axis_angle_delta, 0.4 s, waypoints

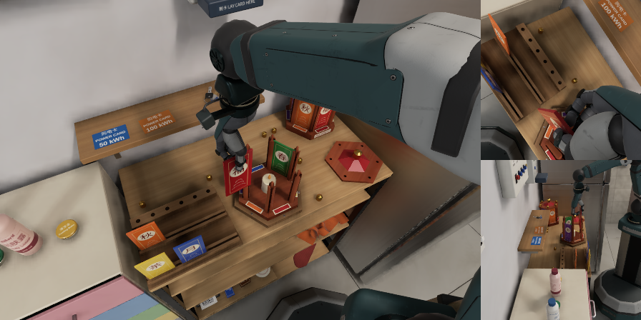R 376 -249 288, -47 38 -80, 62 -51 -60, 0, tips 20 62 114, 23 73 97, 5 74 103. Base. Camera 317 54 730, 13 -58 -80, -98 -20 -1

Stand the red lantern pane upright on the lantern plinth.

position: -8.0 -4.0 2.6; rotation: -0.02 0.00 -1.00 4.5; thumb: 0.2 0.9 -0.7; index: 0.0 -0.2 0.1; middle: 0.0 -0.1 0.0
base: 0.0 0.0 0.0
